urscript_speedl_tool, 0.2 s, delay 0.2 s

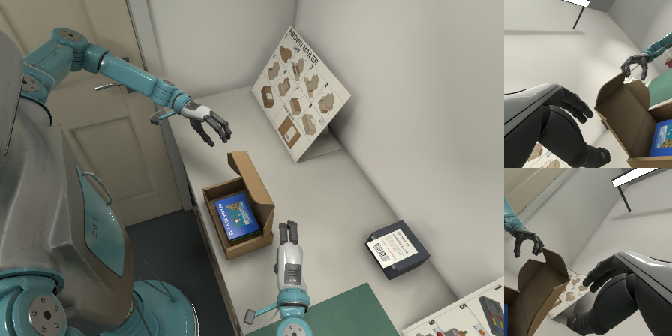R 88 729 345, -3 61 79, 12 -78 61, 49, tips 15 15 125, 21 79 126, 4 80 125. L -85 737 668, 55 72 -43, -65 69 33, 54, tips 15 -12 125, 21 -80 126, 5 -81 125. Base. Camera 1781, 2 79 61, 100 -2 0

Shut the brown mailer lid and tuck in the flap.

speedl(in_tool([0.042, 0.048, 0.072, -0.25, 0.10, 0.00]), a=5) # right
rq_move(115) # right
set_thumb([0.000, 0.000, 0.000]) # right
set_index([0.000, 0.000, 0.000]) # right
set_middle([0.000, 0.000, 0.000]) # right
speedl(in_tool([0.002, -0.084, 0.082, 0.52, 0.33, 0.17]), a=5) # left
rq_move(116) # left
set_thumb([0.000, 0.018, 0.003]) # left
set_index([0.001, -0.020, 0.002]) # left
set_middle([-0.005, -0.012, 0.002]) # left
set_base([0.000, 0.000, 0.00])
